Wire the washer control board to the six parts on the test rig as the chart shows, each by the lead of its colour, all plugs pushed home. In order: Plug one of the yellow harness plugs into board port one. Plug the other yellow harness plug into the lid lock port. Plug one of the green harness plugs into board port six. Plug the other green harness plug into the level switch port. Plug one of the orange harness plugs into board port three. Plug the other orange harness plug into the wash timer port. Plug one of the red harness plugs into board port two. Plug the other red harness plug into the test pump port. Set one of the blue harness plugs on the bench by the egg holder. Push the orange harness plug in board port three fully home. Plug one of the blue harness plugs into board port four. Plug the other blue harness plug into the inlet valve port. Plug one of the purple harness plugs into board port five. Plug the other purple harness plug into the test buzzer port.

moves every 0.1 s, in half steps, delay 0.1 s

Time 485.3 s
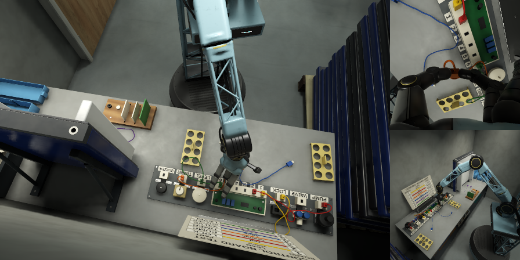C570 R539750302510599492439500421013t500480657i530626655m500516660r470626655e507608392

hold
R500500500
hold
R500500500502494502500
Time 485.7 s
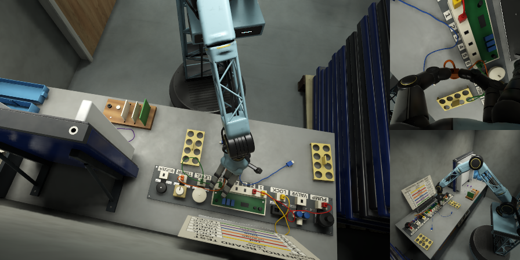C570 R539751302509599493438500421013t500480657i530626655m500516660r470626655e508608392

R500500500502488502500
R500498498504476502500
R498496496504464504500
R500496496505450507500
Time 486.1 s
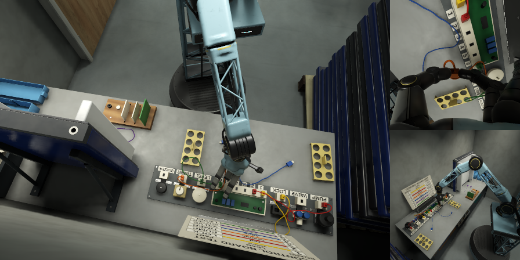C570 R539751302508600495445500416013t500480657i530626655m500516660r470626655e508609391

R500498496505442511500
R500498496503438510500
R500496496501436512500
R500494496501436512500
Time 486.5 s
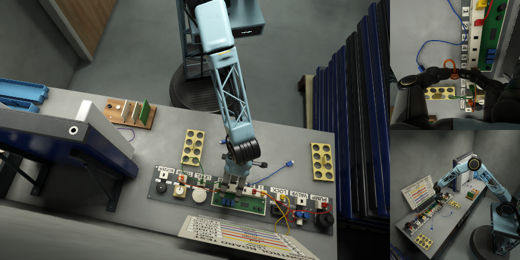C570 R539750301503600500481501402013t500480657i530626655m500516660r470626655e507613388

R502496496501436512500e497510494
R502498498499438512500
R500498498497438510500
R502496498495436510500
